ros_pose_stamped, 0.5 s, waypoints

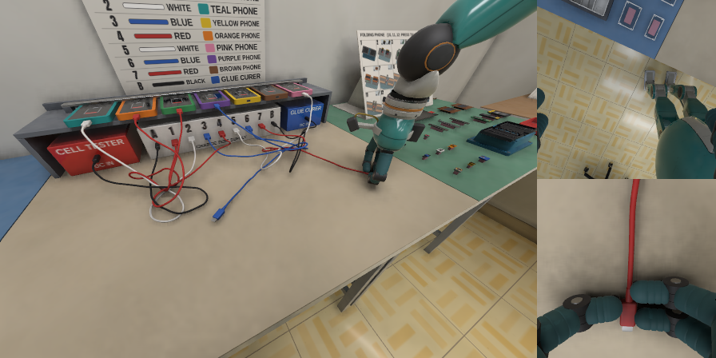R 225 -460 -3, 0 0 -100, 39 -92 0, 6, tips 0 -12 126, 12 11 128, -12 13 128. L 346 331 491, 0 0 -100, 0 -100 0, 126, tips 0 75 145, 12 -74 147, -12 -74 147. Base. Head -46 39. Camera 168 -61 256, 54 -56 -63, -72 -70 0
right_pose: {position: {x: 0.2248, y: -0.4599, z: -0.0028}, orientation: {x: 0.980, y: 0.199, z: 0.001, w: 0.001}}
right_gripper: {position: 0.0065}
right_thumb: {thumb_x: 0.0000, thumb_y: -0.0117, thumb_z: 0.1265}
right_index: {index_x: 0.0115, index_y: 0.0107, index_z: 0.1275}
right_middle: {middle_x: -0.0115, middle_y: 0.0130, middle_z: 0.1283}
left_pose: {position: {x: 0.3458, y: 0.3306, z: 0.4905}, orientation: {x: -1.000, y: 0.000, z: 0.000, w: 0.001}}
left_gripper: {position: 0.1261}
left_thumb: {thumb_x: 0.0000, thumb_y: 0.0751, thumb_z: 0.1454}
left_index: {index_x: 0.0115, index_y: -0.0741, index_z: 0.1465}
left_middle: {middle_x: -0.0115, middle_y: -0.0741, middle_z: 0.1465}
base: {forward: 0.0000, left: 0.0000, turn_left: 0.000}
head: {pan: -0.800, tilt: 0.682}

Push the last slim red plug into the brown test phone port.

right_pose: {position: {x: 0.2250, y: -0.4596, z: 0.0024}, orientation: {x: 0.980, y: 0.199, z: 0.001, w: 0.001}}
right_gripper: {position: 0.0000}
right_thumb: {thumb_x: 0.0000, thumb_y: 0.0028, thumb_z: 0.1194}
right_index: {index_x: 0.0115, index_y: -0.0006, index_z: 0.1234}
right_middle: {middle_x: -0.0115, middle_y: -0.0011, middle_z: 0.1234}
left_pose: {position: {x: 0.3460, y: 0.3305, z: 0.4903}, orientation: {x: -1.000, y: 0.000, z: 0.000, w: 0.001}}
base: {forward: -0.0001, left: -0.0001, turn_left: 0.000}
head: {pan: -0.798, tilt: 0.682}
